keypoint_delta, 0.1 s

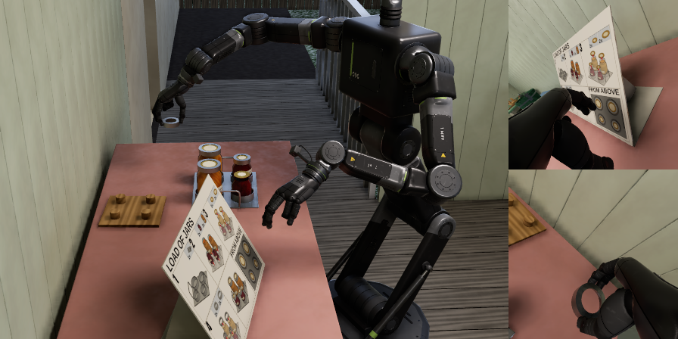R -275 849 2090, 0 100 0, -98 0 -22, 49, tips 15 15 124, 24 79 125, 6 79 125, -10 43 56, -22 42 51. L 73 891 1498, -28 94 -20, 66 34 67, 77, tips 15 -1 124, 24 -93 126, 7 -93 125, -10 -40 66, -21 -39 60. Base. Camera 1026, 0 44 90, 100 -1 0

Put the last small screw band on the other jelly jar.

R500500499485500497514500503t503535491i498483497m500482495r500500500l500500500 L500500499503502504497500497t500500500i500500500r500500500l500500500 B464475476
